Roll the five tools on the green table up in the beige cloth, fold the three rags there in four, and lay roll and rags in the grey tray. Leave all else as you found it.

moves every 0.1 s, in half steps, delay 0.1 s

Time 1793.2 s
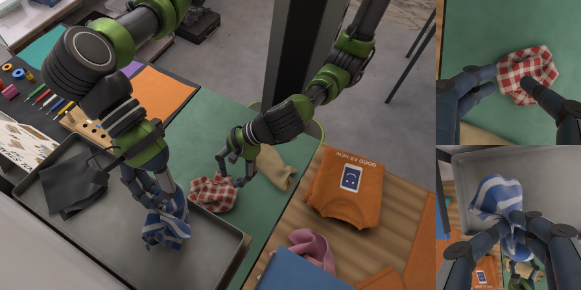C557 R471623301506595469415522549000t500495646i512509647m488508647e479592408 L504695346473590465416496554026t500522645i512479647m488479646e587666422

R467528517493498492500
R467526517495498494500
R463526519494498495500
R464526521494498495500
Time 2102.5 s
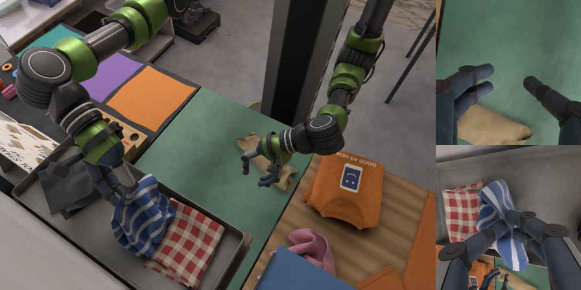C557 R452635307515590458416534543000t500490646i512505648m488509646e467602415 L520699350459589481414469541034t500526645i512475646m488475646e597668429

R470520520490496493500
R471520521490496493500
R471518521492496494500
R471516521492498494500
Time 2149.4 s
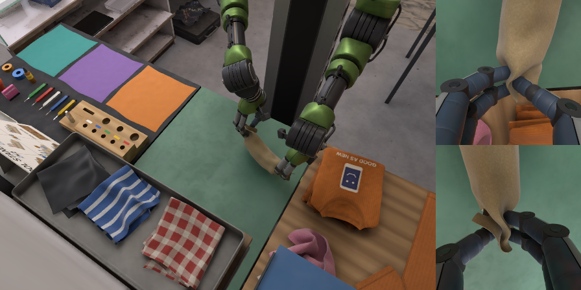C557 R516712397485596477418475448001t500485644i512502646m488503646e508639486 L544713359471596494571526565000t500513643i512495644m488499646e592637423

hold
hold
hold
hold
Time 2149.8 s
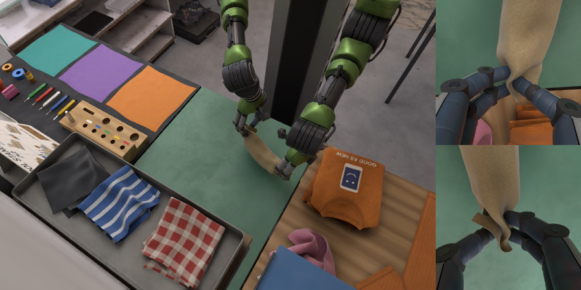C557 R516712397485596477419475448001t500485644i512502646m488503646e508639486 L544712359471596494571526565000t500513643i512495644m488499646e592637423

hold
hold
hold
hold
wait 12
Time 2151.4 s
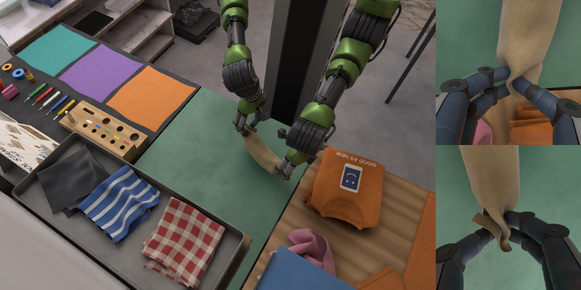C557 R516712397485596477419475448001t500485644i512502646m488503646e508639486 L544712359471596494571526565000t500513643i512495644m488499646e592637423

hold
hold
hold
hold
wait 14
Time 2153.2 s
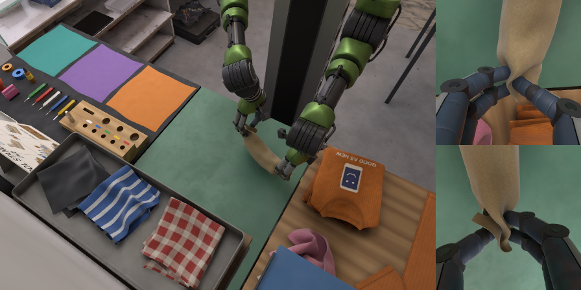C557 R516712397485596477419475448001t500485644i512502646m488503646e508639486 L544712359471596494571526565000t500513643i512495644m488499646e592637423

hold
hold
hold
hold
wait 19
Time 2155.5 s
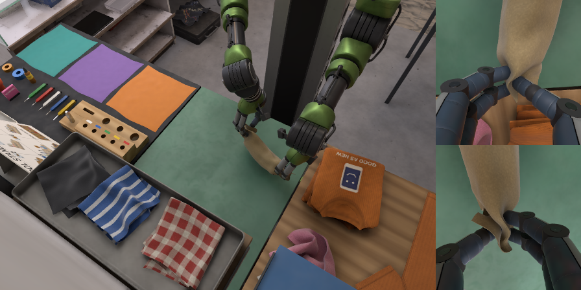C557 R516712397485596477419475448001t500485644i512502646m488503646e508639486 L544712359471596494571526565000t500513643i512495644m488499646e592637423

hold
hold
hold
hold
hold
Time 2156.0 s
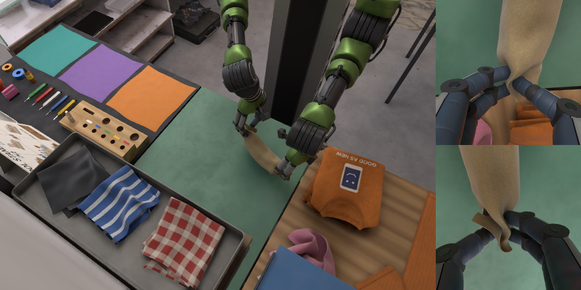C557 R516712397485596477419475448001t500485644i512502646m488503646e508639486 L544712359471596494571526565000t500513643i512495644m488499646e592637423

hold
hold
hold
hold
hold
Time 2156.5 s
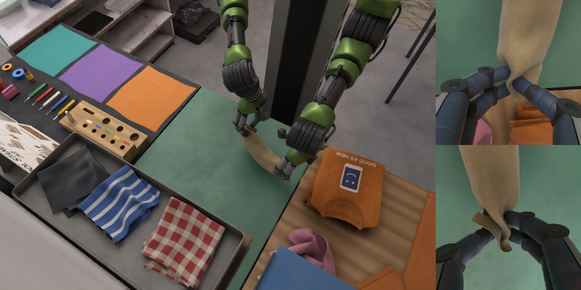C557 R516712397485596477419475448001t500485644i512502646m488503646e508639486 L544712359471596494571526565000t500513643i512495644m488499646e592637423

hold
hold
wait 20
R492496497498498503500 L494496498499498502500
R483494490496498505500 L488496493498496503500
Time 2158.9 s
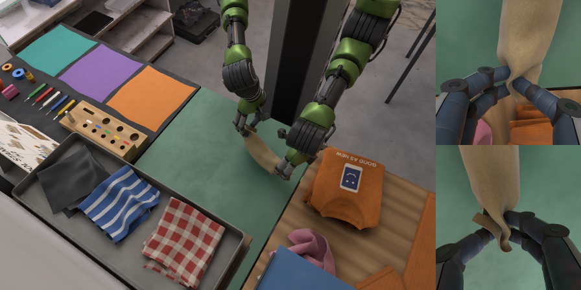C557 R516712397485596477419475448001t500485644i512502646m488503646e508639486 L544712359471596494571526565000t500513643i512495644m488499646e592637423

R475494483494496505500 L481494488496496505500
R474494481495494504500 L480494487495494506500
R473494482495494506500 L480492487495494506500
R473492482495494506500 L481492488495494506500
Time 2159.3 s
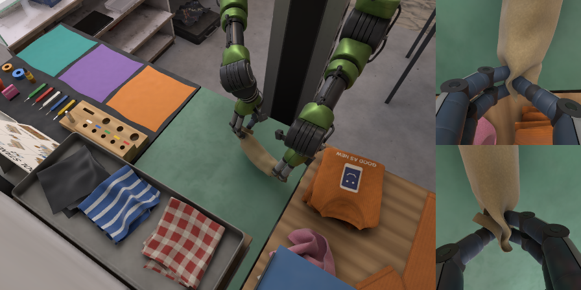C557 R512712394483595473421471446001t500485644i512503646m488503646e507639484 L540712357469595491569529567000t500513643i512495644m488499646e591636422

R473492482495494506500 L481492488495494506500
R473492482495494506500 L481494488495494506500
R473494482495494506500 L480494487495494506500
R473494482495496506500 L480494487495496506500
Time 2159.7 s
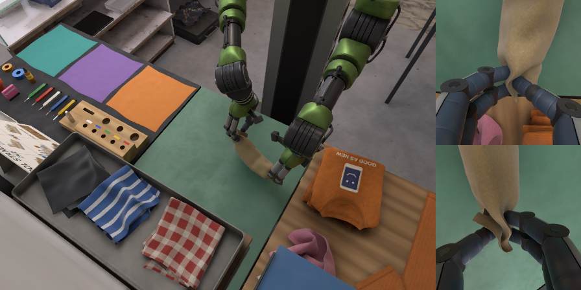C557 R507710390481594470424467444001t500485644i512503646m488503646e507639482 L537711354466593487565533568000t500513643i512495644m488499646e590636421

R473494479495496506500 L480492487495494506500
R473494479495494506500 L481494488495494506500
R474494481495494506500 L481494488495494506500
R473494482495494506500 L481494488494494505500
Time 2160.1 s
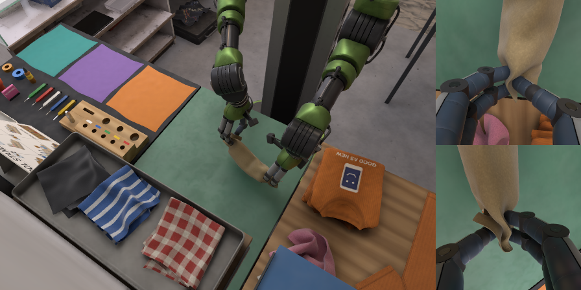C557 R502710387478592467427462443001t500485644i512503646m488503646e506638480 L533710352463591483561538569000t500513643i512495644m488499646e589636420

R473494482492494507500 L481494488492494507500
R472494481492494507500 L481494488492494507500
R473496479492494507500 L480494487492494507500
R473496479492494507500 L478494489492494507500
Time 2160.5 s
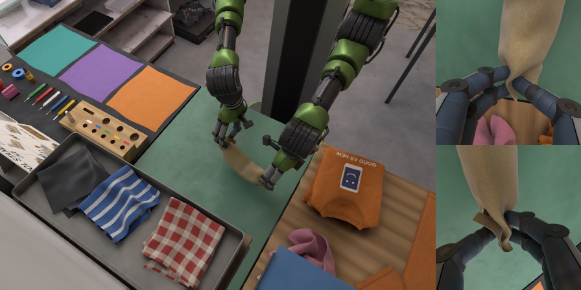C557 R498709383476590463431458442001t500485644i512503646m488503646e506638478 L530709349460589478557543570000t500513643i512495644m488499646e589635420

R472496481492494507500 L478496489492494507500
R472496481492494507500 L478496489492494507500
R472496481492494507500 L480496487492494507500
R473496479492494507500 L480494487492494507500
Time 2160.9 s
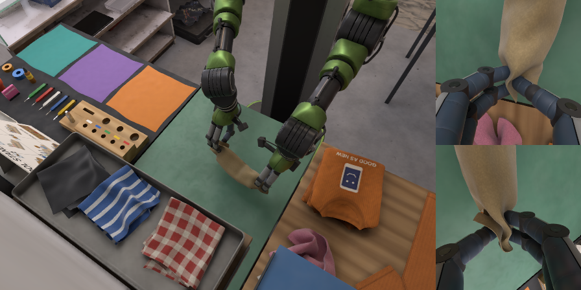C557 R493709379474587458434452441001t500485644i512503646m488503646e505638477 L526709346458587473553548570000t500513643i512495644m488498647e588635419

R472494481491494508500 L480496487491494508500
R470494480491494508500 L480496490493494510500
R473496479492492507500 L480496490493494510500
R473496479492494507500 L480494490492494507500
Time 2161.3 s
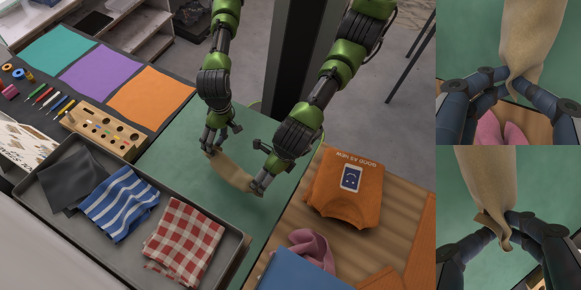C557 R487708375472584453439447441001t500485644i512503646m488503646e504637475 L522708344455583468548553570000t500513643i512495644m488498647e588635419

R473496479492494507500 L480494487492492507500
R473494479492494507500 L480494487492492507500
R473494479492494507500 L480494487492494507500
R473494479492494507500 L480494487492494507500
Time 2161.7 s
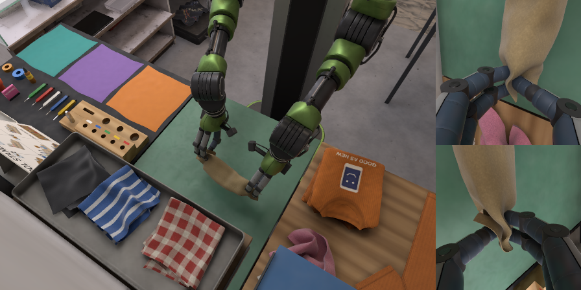C557 R483707371471581448443442441001t500485644i512503646m488503646e503637473 L519707341453580462543558569000t500513643i512495644m488498647e587635419

R473494479491494508500 L480494487492494507500
R474494481492494507500 L481494488492494507500
R476492479492494507500 L482492487492494507500
R476492479492494507500 L482492487491496506500
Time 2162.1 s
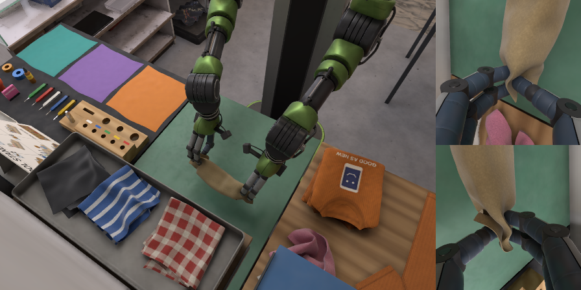C557 R478707367470577444448437442001t500485644i512503646m488503646e502636472 L515706339452576457538563568000t500513643i512495644m488498647e586635418

R476490479491494506500 L481490486491496506500
R476490479491494506500 L480490487491496506500
R476488479491496506500 L480488487492494507500
R476490479492496507500 L481488486492494507500
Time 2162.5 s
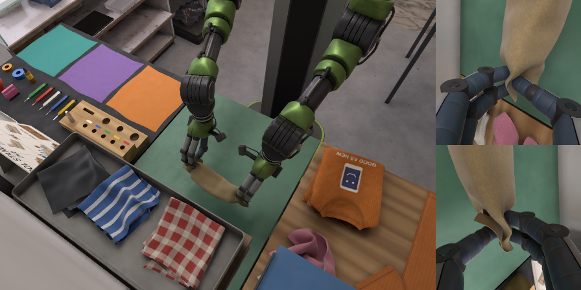C557 R473705363469573439452433444001t500485644i512503646m488503646e501636470 L511705336451572452534567566000t500513643i512495644m488498647e585634418

R477488480492496507500 L481488486492494507500
R477488480492494507500 L482488484491494506500
R477488477491494506500 L482488487491496506500
R479488479492494504500 L482488487492496504500
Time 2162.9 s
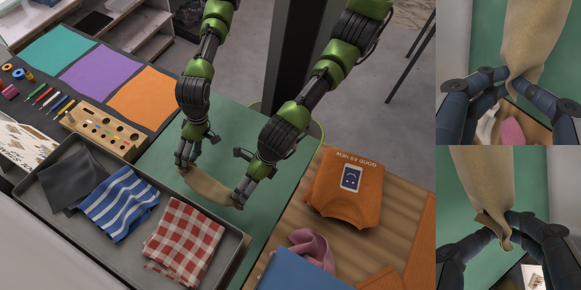C557 R469703359468569435456428445001t500485644i512503646m488503646e500635468 L508703333450568447529572563000t500513643i512495644m488498647e584634417

R485492486495496504500 L489492492495496504500
R494494495
hold
hold
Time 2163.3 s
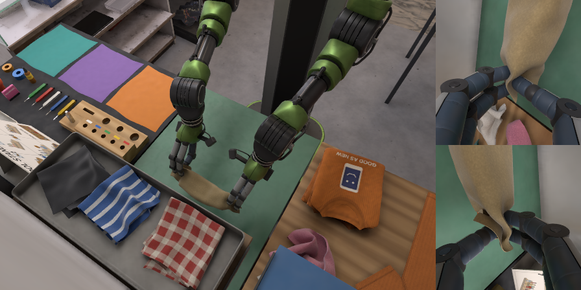C557 R467702356469566432459426447001t500485644i512503646m488503646e499635467 L506702331450566444527574562000t500512643i512495644m488498647e583633417

hold
hold
hold
R497488498 L497488498
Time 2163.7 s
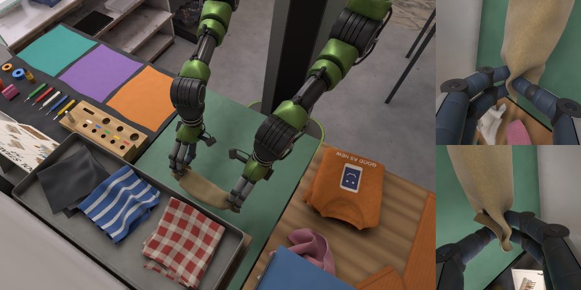C557 R467702356469566432459426447001t500485644i512503646m488503646e499635467 L506702331450566444527574562000t500512643i512495644m488498647e583633417

R493476492 L495476494499500502500
R490466487497500500500 L492466491
R490462487 L492464491
R490462490496500502500 L490462490497500500500
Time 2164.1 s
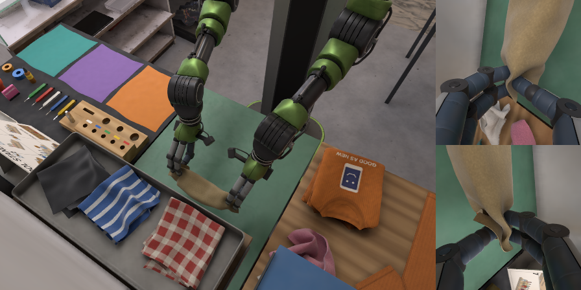C557 R465698354469566432459426447001t500485644i512503646m488503646e499634466 L505698329449565443526574562000t500512643i512495644m488498647e582633416

R490460490 L490460490
R492460491498498503500 L492460491496498502500
R492460491 L493458492
R492460491 L493458492
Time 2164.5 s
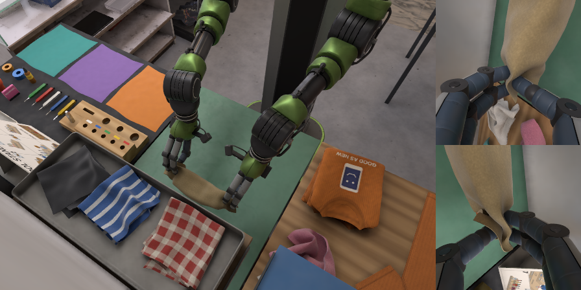C557 R463691352468564430461424448001t500485644i512503646m488503646e498634465 L503691328449564442525575561000t500512643i512495644m488498647e582633416

R493458492497500500500 L493458492498500503500
R494456491 L493458492
R496456492496500502500 L495456494
R496454492 L496454495497498500500
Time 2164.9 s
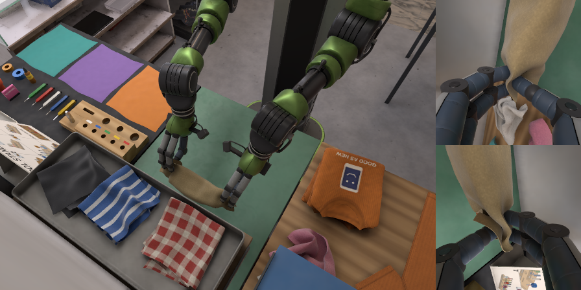C557 R462685351468564430461424449001t500485644i512503646m488503646e498634464 L502685326449563441524576560000t500512643i512495644m488498647e581633415

R495456494 L496454495
R495452494499498502500 L496454495496498502500
R496452495499498502500 L495452494
R496448495496500502500 L496450495
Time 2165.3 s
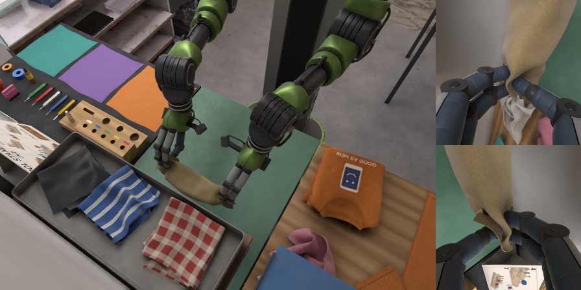C557 R461676349468562429462423449001t500485644i512503646m488503646e497633463 L501676325449561440523577559000t500512643i512495644m488498647e581632415

R498448496496500502500 L496446495499500502500
R498446496 L498444496496500502500
R498446496 L498444496
R498444496499500502500 L498444496
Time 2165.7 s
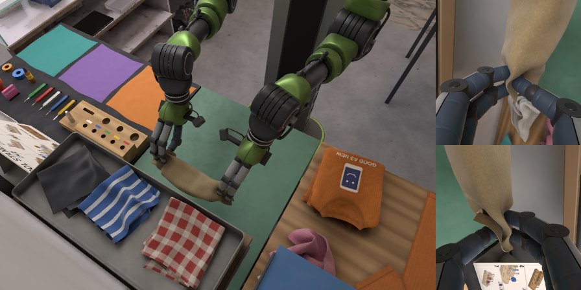C557 R461667348468561428463422451001t500485644i512503646m488503646e497633462 L500667324448560439523579558000t500512643i512495644m488498647e580632414

R498444496496500502500 L498444496499500502500
R498444496 L498444496498500503500
R498444496496500502500 L500444497
R498444496 L498444496496500502500
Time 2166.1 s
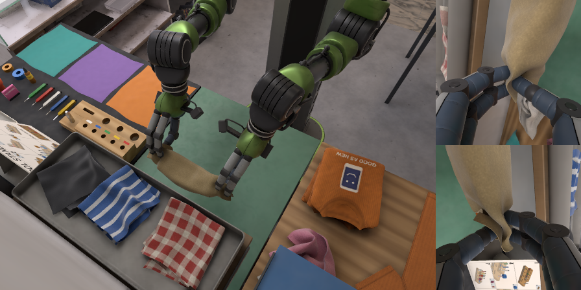C557 R460658347467559427463420452001t500485644i512503646m488503646e497632460 L500658323448559438522579557000t500512643i512495644m488498647e579631412

R500446497498500503500 L498444496
R498446496 L498446496
R498446499t500514494 L498446499497500500500
R497444498497500500500 L498446499
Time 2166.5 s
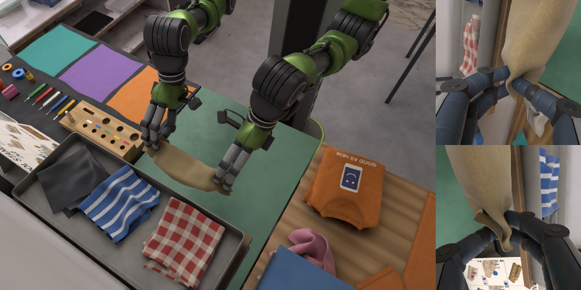C557 R460649346466558426464419453001t500485644i512503646m488503646e496631458 L499649322447558437522580556000t500512643i512495644m488498647e577630410

R498444499497500500500 L498444499498500503500
R498444499 L500444497498500503500
R500448497499500502500 L500448497
R500462500499500502500 L500464500
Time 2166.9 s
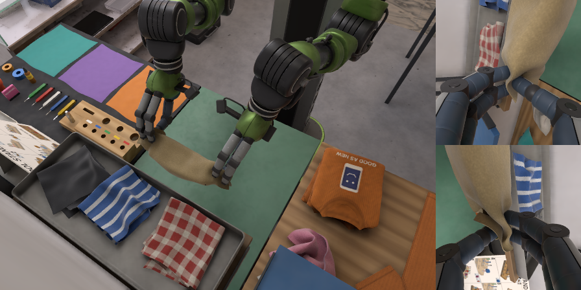C557 R459639346466557425464419454001t500485644i512503646m488504646e495629455 L499639321447556437521581554000t500512643i512495644m488498647e576628408

L500480500
R502494501
hold
hold
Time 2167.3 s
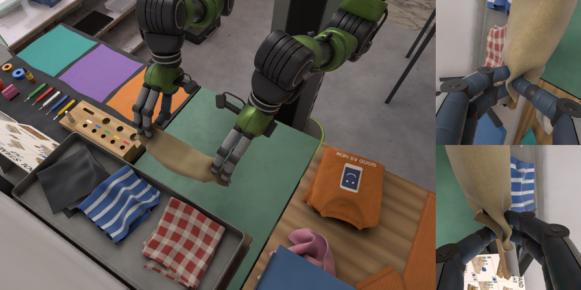C557 R459637345466557425465418454001t500485644i512503646m488504646e495629454 L499637321447556436521581554000t500512643i512495644m488498647e575628407

hold
R500484500499500502500 L502484501
R498470499 L500470500497500500500
R497460498497500500500 L498460496
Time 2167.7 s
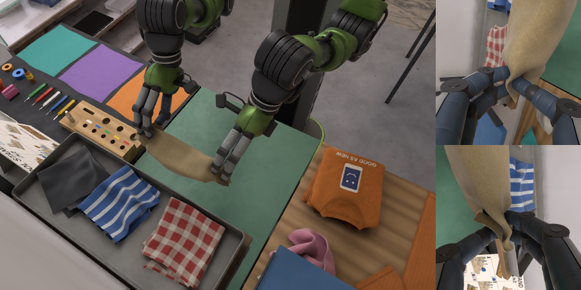C557 R459635345466556425465418454001t500485644i512503646m488504646e495628453 L499635320447556436520582554000t500512643i512495644m488498647e574627407

R498462496497500500500 L496464495
R495468494 L494468491499500502500
R494474488 L493472490
R490476483 L492476484
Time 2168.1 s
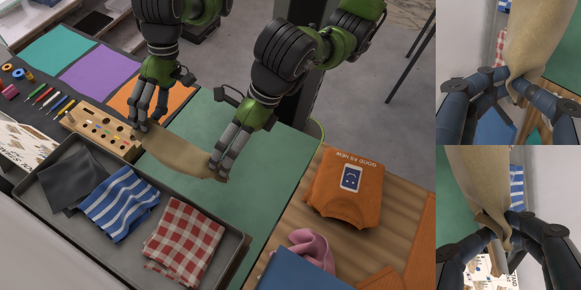C557 R458629344466556424465418455001t500485644i512503646m488504646e493626450 L498630319446555436520582553000t500512643i512495644m488498647e573625404

R489478479 L489478479
R485480474 L485480474
R482482471 L482480471
R481482468 L481482468
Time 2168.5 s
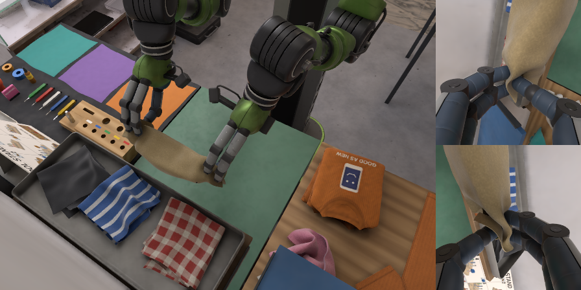C557 R456626339466556424465418455001t500485644i512503646m488504646e492623445 L495626314446555436520582553000t500512643i512495644m488498647e570622400

R481484468 L483484467
R483488467 L483488467
R481490468 L483490470
R483492470 L483494470
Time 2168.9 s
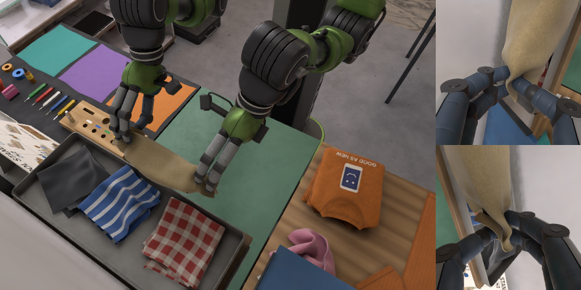C557 R452624334466556424465418455001t500485644i512503646m488504646e490620441 L492624309446555436520582553000t500512643i512495644m488498647e567619397

R483494472 L485494471
R485496471500500500500 L485496471
R485496471 L485496471500500500500
R485496471501500498500 L485496471501500498500
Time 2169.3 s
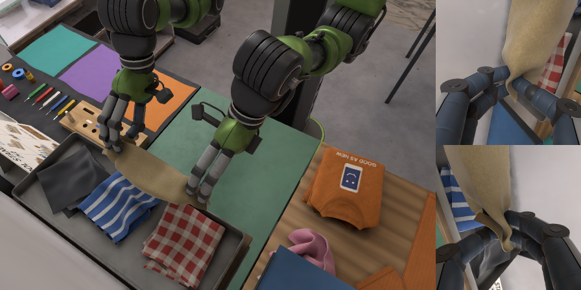C557 R449624327466556424465418455001t500485644i512503646m488504646e487615436 L489624303446555436520582553000t500512643i512495644m488498647e564614392

R483498472 L485496471
R483496470 L483496472
R483496470 L483496472
R485496471502500501500 L482496471
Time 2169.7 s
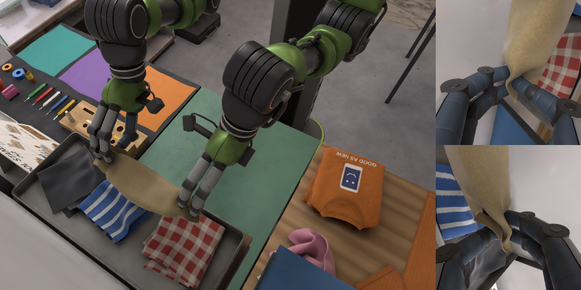C557 R446624321466557425465418454001t500485644i512503646m488504646e485610431 L485624297447556436521582554000t500512643i512495644m488498647e561609388

R483496472 L483496470503500500500
R483498472503500500500 L483496470
R483496470 L483496470
R483498470 L485498471
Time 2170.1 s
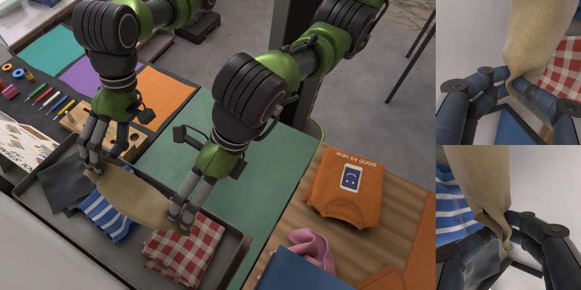C557 R443624316466558426465419453001t500485644i512503646m488504646e483605427 L482624291447557437521581555000t500512643i512495644m488498647e559602383

R483498470 L483496470
R481496468 L483496470501500498500
R483496472501500498500 L485496471
R489496482 L490496480
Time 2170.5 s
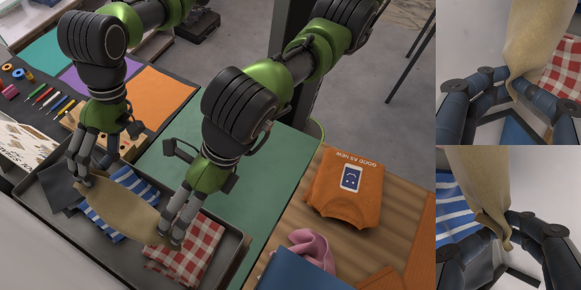C557 R439624310466558426464419453001t500485644i512503646m488504646e481598422 L479624285447557437521580556000t500512643i512495644m488498647e556595379

hold
hold
hold
hold
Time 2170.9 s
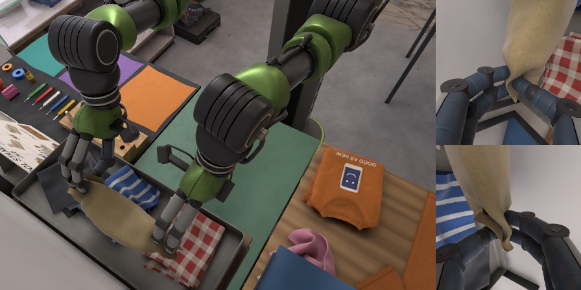C557 R438624308466558426464420453001t500485644i512503646m488504646e480596421 L478623284447558437522580556000t500512643i512495644m488498647e555593378

hold
L502498504
R502498504 L504498505
hold
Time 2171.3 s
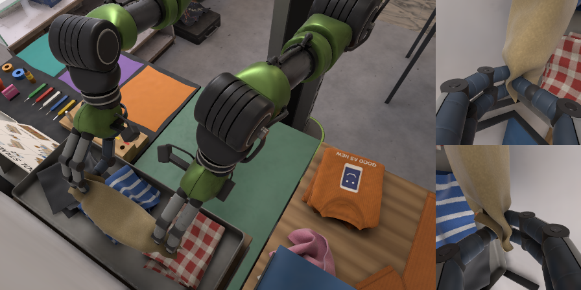C557 R438624309466558426464420453001t500485644i512503646m488504646e480596421 L478623284447557437522580556000t500512643i512495644m488498647e555593378

hold
hold
hold
hold
hold
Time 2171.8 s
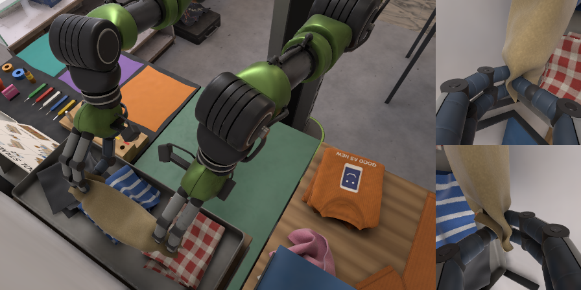C557 R439624309466558426464420453001t500485644i512503646m488504646e480596421 L478623284447558437522580556000t500512643i512495644m488498647e555593378

hold
hold
hold
hold
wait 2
